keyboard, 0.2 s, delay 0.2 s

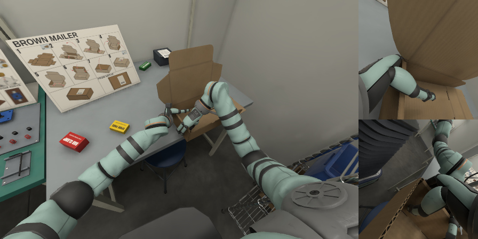R 66 460 314, -10 99 6, -83 -5 -56, 29, tips 13 20 104, 18 60 105, 4 62 105. L 49 439 426, 86 19 48, 51 -41 -76, 67, tips 15 -2 106, 17 -79 107, 4 -84 106. Base. Head -22 40. Camera 1295, 6 77 63, 100 -8 0

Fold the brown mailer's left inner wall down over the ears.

R> a1 f1 s1 x17 thumb 0 0 -1 L> a1 r3 w1 k2 l1 x1
